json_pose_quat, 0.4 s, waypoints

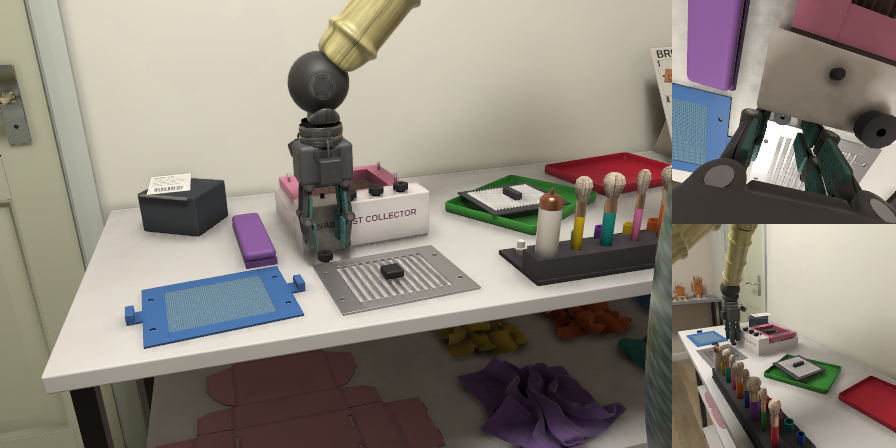R 683 -1 48, 0 0 -100, -41 -91 0, 40. Base. Camera 41 513 387, 71 -60 -37, -65 -76 -4
{"arm": {"position": [0.683, -0.001, 0.048], "rotation": [0.002, -0.977, 0.212, 0.001], "gripper": 0.040}, "base": [0.000, 0.000, 0.000]}

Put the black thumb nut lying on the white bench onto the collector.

{"arm": {"position": [0.683, -0.001, 0.042], "rotation": [0.002, -0.977, 0.212, 0.000]}}
